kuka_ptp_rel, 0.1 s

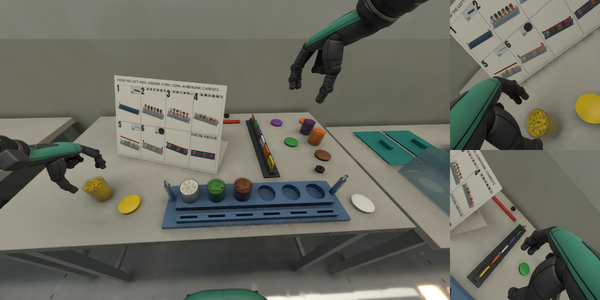R joints 123 63 -82 113 91 -84 37, 479 -202 310, 0 -1 -100, 97 25 -1, 64, tips 15 7 125, 24 86 126, 7 87 125, -10 40 66, -22 39 59. L joints 85 104 -78 127 85 -51 12, 420 364 102, 0 -1 -100, -97 26 0, 68, tips 15 -5 124, 24 -88 125, 6 -88 125, -10 -40 66, -21 -39 60. Torso joints 229. Base. Head -2 34. Camera 150 -4 436, 74 -3 -68, -4 -100 1

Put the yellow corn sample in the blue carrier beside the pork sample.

R: PTP_REL {A1 0.00, A2 0.09, A3 0.01, A4 0.04, A5 0.02, A6 0.01, A7 -0.03}
R: GRIP(64.2)
L: PTP_REL {A1 -1.00, A2 -0.28, A3 -0.92, A4 -0.11, A5 -1.40, A6 1.58, A7 0.57}
L: GRIP(68.0)
